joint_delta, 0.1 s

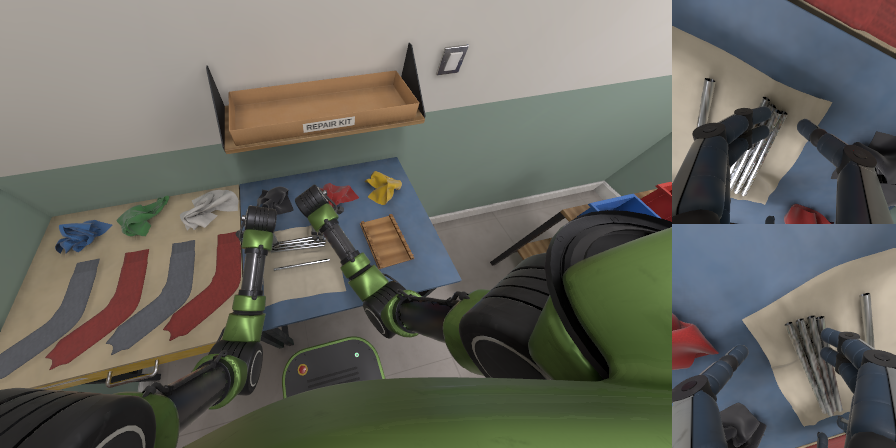R joints -22 14 93 -24 -79 -140, 566 -69 832, -6 0 -100, -94 33 6, 80, tips 0 -49 146, 12 48 147, -12 48 147. L joints -17 7 100 -22 -73 -147, 557 120 830, 0 0 -100, 96 29 0, 29, tips 0 23 145, 12 -22 146, -12 -23 146. Torso joints 613. Base. Camera 101 -16 1604, 51 -12 -85, -23 -97 0

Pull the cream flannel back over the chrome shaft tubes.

R501502494484496529479t500512500i500488500m500488500 L499507488483492530493t500501500i500500501m500500501 B500500500
